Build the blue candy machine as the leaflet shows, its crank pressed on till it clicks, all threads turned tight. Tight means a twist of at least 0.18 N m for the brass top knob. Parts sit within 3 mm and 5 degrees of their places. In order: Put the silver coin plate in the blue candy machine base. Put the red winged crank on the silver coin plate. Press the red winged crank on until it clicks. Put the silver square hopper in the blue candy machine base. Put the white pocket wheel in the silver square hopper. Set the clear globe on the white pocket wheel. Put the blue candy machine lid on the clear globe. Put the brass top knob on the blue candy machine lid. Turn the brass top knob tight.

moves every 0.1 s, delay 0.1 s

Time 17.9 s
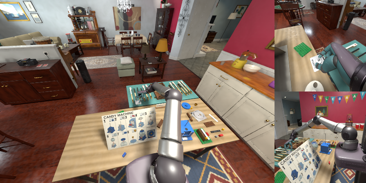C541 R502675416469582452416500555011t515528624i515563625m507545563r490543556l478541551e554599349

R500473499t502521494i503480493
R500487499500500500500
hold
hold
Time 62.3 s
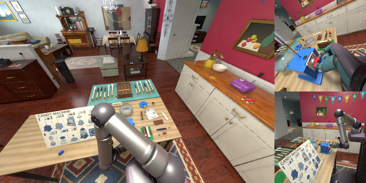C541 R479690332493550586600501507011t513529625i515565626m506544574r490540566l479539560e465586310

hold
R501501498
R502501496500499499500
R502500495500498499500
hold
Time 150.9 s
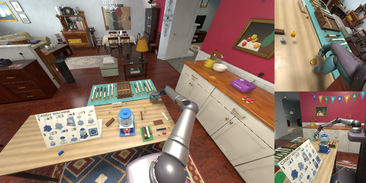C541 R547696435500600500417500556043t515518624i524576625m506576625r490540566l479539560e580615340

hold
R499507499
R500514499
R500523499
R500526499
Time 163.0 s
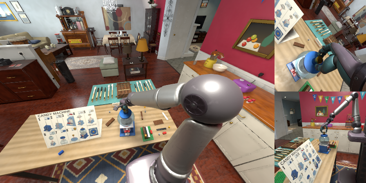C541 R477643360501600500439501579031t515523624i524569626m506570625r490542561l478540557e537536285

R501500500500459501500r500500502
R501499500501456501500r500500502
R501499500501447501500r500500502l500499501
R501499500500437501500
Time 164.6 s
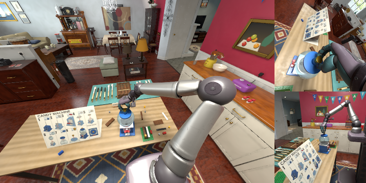C541 R476642360500600499405501532021t513529624i524565625m507565625r490540561l479540555e560547304

R501502499501550500500
R501502499501544500500r500501497l500500498e435472449
R501502499501538500500
R500502499501533500500r500501498l500501498e460490469
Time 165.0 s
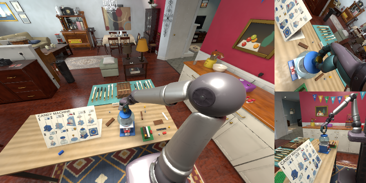C541 R477642360501600499431501572021t514529624i523565625m506564625r490541558l479540553e544538291

R500501499501530500500
R500502499500530500500
R500502499500530500500t506533486r500501499l500501499
R500502499501534500500
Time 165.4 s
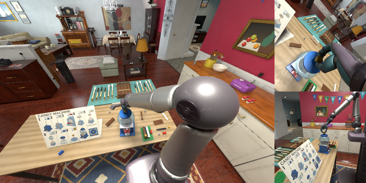C541 R477642360500600499460501592021t514529624i523565625m506564625r490541557l478541552e532535282

R500501500501538500500
R500501500501542500500r499501499
R500501500501549500500
R500501500501560500500
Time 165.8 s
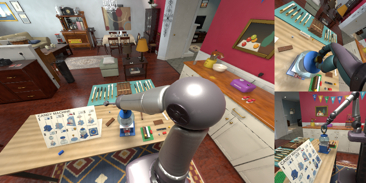C541 R477642360500600499503501600021t515529624i523565626m506564625r490542556l478542551e527536282

R500501501501570500500
R500501501501575499500
R500501500500570499500
R501501500500559499500
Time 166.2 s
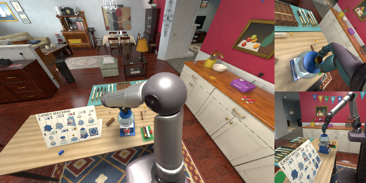C541 R477642360499600500573501569021t514528624i523565625m506564625r490543556l478542551e517539293

R501501500t503518495i499491497m499493497
R501501500500505500500t501500500i500499500m500499500
R501501500500474500500t500498500i500502500m500502500
R501501500500448500500t501496500i500504500m501504500
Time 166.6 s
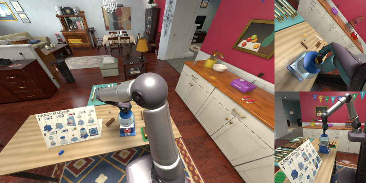C541 R477642360500600500592500540023t514527624i523565626m506565625r490543556l478542551e509544300

R501501500501433500500t500497500i500505500m500505500
R501501499501426500500i500503500m500503500
R502500497501430500500t500498500m500501500
R501500497500439500500
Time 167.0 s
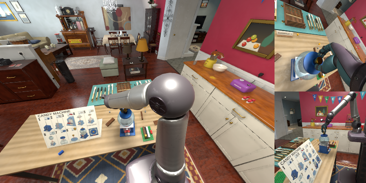C541 R477643361500600499540500592032t514523625i523570626m506569625r490543556l478542551e519538290

R501500498500449501500r500500501
R500500499500455501500t500501500r500497503l500500503
R501500499501461501500r500498506l501498505
R501500500501467501500r500499504l501497504
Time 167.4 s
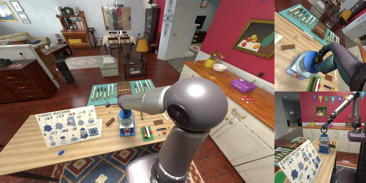C541 R477643360501600499475502597032t514523624i523570626m506569625r490540559l478541554e528535281

R501500500501471501500m500501500r500500503l501498504
R501501501501472501500r500500502l500499504
R501501500501472500500l500500503
R501501500501471500500r500500502
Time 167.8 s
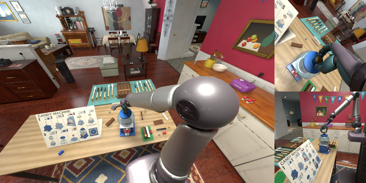C541 R477643360500600499448501585032t515523624i523570626m507570625r490540562l478539558e532535282

R501500500500467500500r500500502e540509526
R501500500500463501500r500500502l501500501
R501499500500460501500r500500502
R500499500500453502500
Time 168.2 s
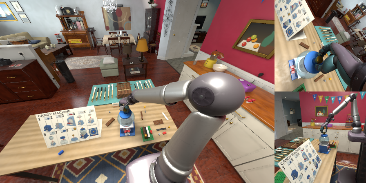C541 R477643360501600499420501560032t515523624i523570626m507570625r490540565l479539560e544538291

R501499500500442501500
R501500500500432501500e548555568
R502501501500426501500
R502502500500430501500t500506500i500495500m500490500
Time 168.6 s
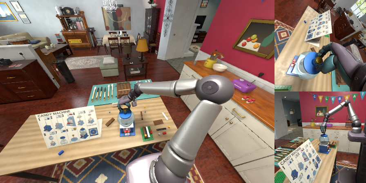C541 R476642360500600500400500496032t515523624i523570626m507570625r490540566l479539560e563551310

R501503500500442500500
R501502499500459500500i500494500m500495500
Rt500501499i500498499m500499499
R502502498500491499500t501514496i499493498m500494497r500500499l500500498
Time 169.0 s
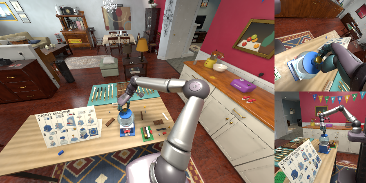C541 R476642360499600500422499437024t515526625i524566626m506564626r490540566l479539560e564567328

Rt503526491i498487496m499488495r500500497l500500497
Rt504533487i498483495m499483493l501500497
Ri498483494r500500497l501501497
R501502498500502500500t504532487r500500497
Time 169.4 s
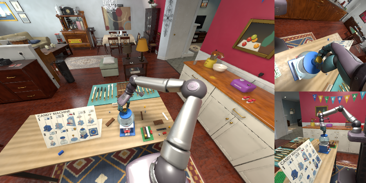C541 R476642360500600500425500434021t514529624i524565625m506564625r490540563l479539557e563569330

R501502498500513500500l500500498
R501502498500527500500r500500497l500500498
R501501498500546499500
R501501498500562499500r500501497l500501498
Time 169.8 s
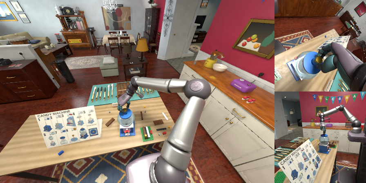C541 R476642360500600500415500448021t513529624i524565625m506564625r490540560l479540554e565567327

R501502498500572500500
R501502498500575500500
R501502499500567500500t506532487r500501498l500501498
R501503499500556500500
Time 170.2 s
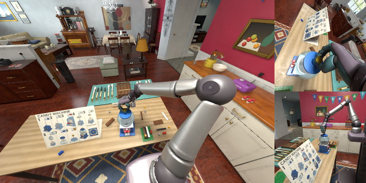C541 R476642360501600499403501524020t513529624i524564625m506564625r490541558l478541553e561550307

R501503499501548500500
R501502499501543500500t507533487r500502499e444478453
R501502499501537500500
R501502499501532501500
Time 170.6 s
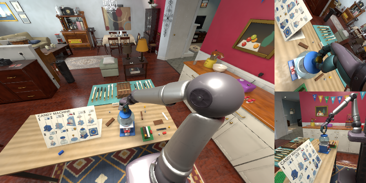C541 R477642360501600499430501572020t513529624i524564625m506564625r490542556l478542551e542537290

R501502498501529501500e472495477
R501502498500528500500
R501502499500528500500
R501502499500531500500
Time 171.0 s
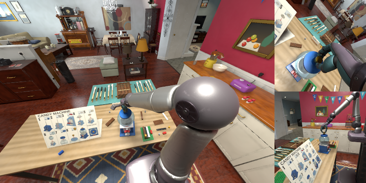C541 R477642360500600499461501592020t514529624i524565625m506564625r490543556l478542551e530535281

R501502499501536500500
R500502499501540500500
R500502499501544500500
R500502499501554500500t507532487
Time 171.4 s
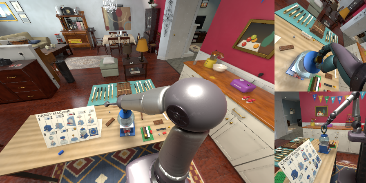C541 R477642360500600499497501600020t514529624i524565625m506564625r490543556l478542551e526535281

R501502500501565500500
R501502500501573500500
R500502500501574500500
R500502499501565499500
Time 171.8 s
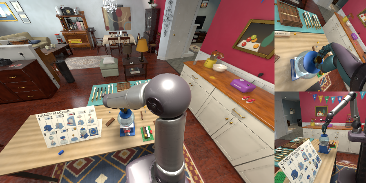C541 R477642360499600500565501576021t515528624i524564625m506563625r490543556l478542551e517538290

R500502499500549499500t504526491i498488496m500488495
R501502500500519500500t501509498i499496499m500496499
R501502500500490500500t500499500i500501500m500501500
R502502500500460501500t501497500i500503500m500503500
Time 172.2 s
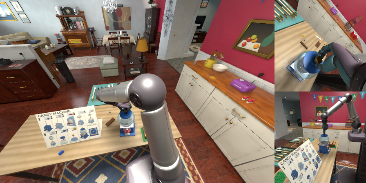C541 R477642360500600500591500541023t514527624i524565625m506564625r490543556l478542551e508543298

R501502500500440501500t501496500i500505500m500505500
R501501499501429501500
R501500498501426501500t500498500i500501500
R501500497501434500500
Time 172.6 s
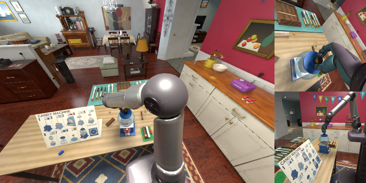C541 R477643360500600499550501587031t515523624i524570625m506569625r490543556l478542551e516539290

R500500498501445500500r500499502l500499501
R500500498501453501500m500501500r500496503l501497503
R501500499500459501500t500501500i500501500r500498506l501498505
R501500499501465501500r500499504
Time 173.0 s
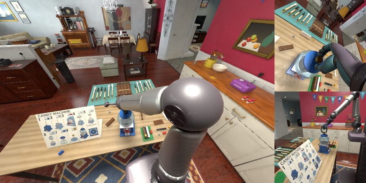C541 R477643360501600499481502598032t515523624i524569625m506570625r490540559l479539554e527535281

R501500500501469501500r500500503e518499501
R501500500501472501500r500500502l500500502
R502501500501473501500r500500502
R501501500501473501500r500500502l500500502
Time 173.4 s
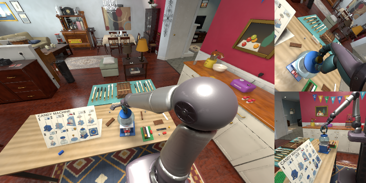C541 R477643360500600499453501588031t515523624i524570625m506570625r490540562l479539557e531535282

R501501500500470500500r500500502e532506521
R500500501500466500500r500500502l500500502
R500500500500462501500r500500502
R501499500500459501500e553522539
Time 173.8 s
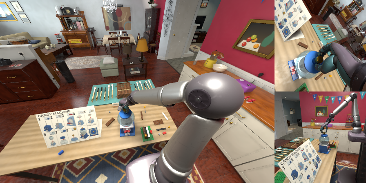C541 R477643360501600499421501562031t515524624i524570625m506570625r490540565l478539559e545539292

R501499500500450501500
R501499500500438501500
R501500500500429501500
R502501501500426501500t500504500i500497500m500496500
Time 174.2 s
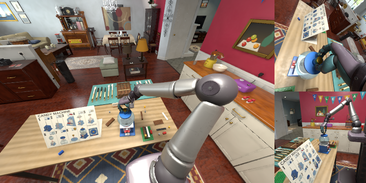C541 R476642359501600499401501511031t515524624i524570625m506570625r490540566l478539559e559547305

R502502500500434501500t500505500i500490500m500495500
R501503499500447500500t500505500i500493500m500495500
R501502499500475500500t499500500i500498500
R501502498500505499500t500511497i499497498m500496498
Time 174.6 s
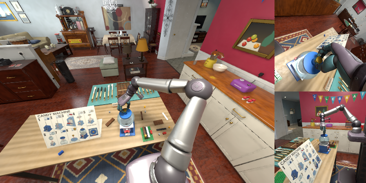C541 R476642359500600500418500442024t515526625i524565626m506566626r490540566l478539559e565566326

R501502498500535499500t502524492i498491497m500491496r500500497l501500498
R501501498500557500500t504534486i497484494m499485493
R500501499500570500500l501501497
R500501499500575500500i498484495m499484493r500500497
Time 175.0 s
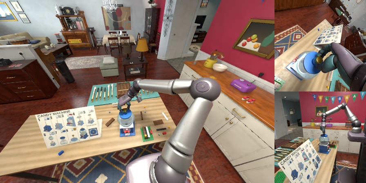C541 R476643359500600500402500478021t514529624i524565625m506565625r491540563l479539558e566561320

R500501499500568500500l501500498
R501502499501558500500r500500497l500500498
R501502499501549500500
R501502499501544500500r499500497l500500498
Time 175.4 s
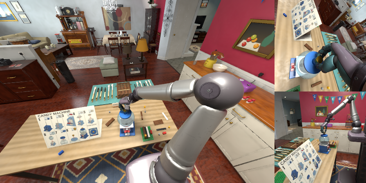C541 R476643360501600499418501557021t514529624i525564625m505565625r491540560l479540555e548540294

R501501499501537500500e451485460
R501501499501532500500r500501498l500501498
R501501499500529500500
R501501499500527500500
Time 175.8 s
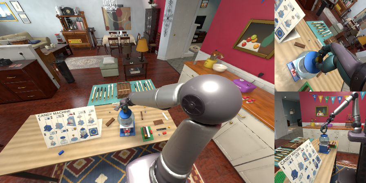C541 R477643360500600499443501582020t514529624i525565625m505565625r490541558l479540553e536536285

R501501499500527500500t506531487i496483494r499501499l500501499
R501501499501529500500e488499493
R501502499501534500500
R501501500501538500500m500485494r500501499
